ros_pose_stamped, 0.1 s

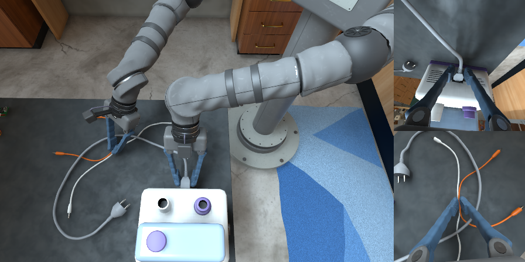R 829 -151 17, 50 5 -86, 10 -100 0, 2. L 744 84 64, 34 33 -88, -70 71 0, 24. Camera 846 228 719, -31 -31 -90, -72 69 1
right_pose: {position: {x: 0.8290, y: -0.1507, z: 0.0171}, orientation: {x: -0.964, y: -0.048, z: -0.260, w: 0.013}}
right_gripper: {position: 0.0020}
left_pose: {position: {x: 0.7443, y: 0.0837, z: 0.0637}, orientation: {x: -0.366, y: 0.897, z: 0.093, w: 0.230}}
left_gripper: {position: 0.0243}

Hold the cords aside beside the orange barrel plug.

right_pose: {position: {x: 0.8293, y: -0.1509, z: 0.0166}, orientation: {x: -0.964, y: -0.048, z: -0.260, w: 0.013}}
right_gripper: {position: 0.0000}
left_pose: {position: {x: 0.7580, y: 0.0975, z: 0.0636}, orientation: {x: -0.365, y: 0.896, z: 0.092, w: 0.233}}
left_gripper: {position: 0.0002}
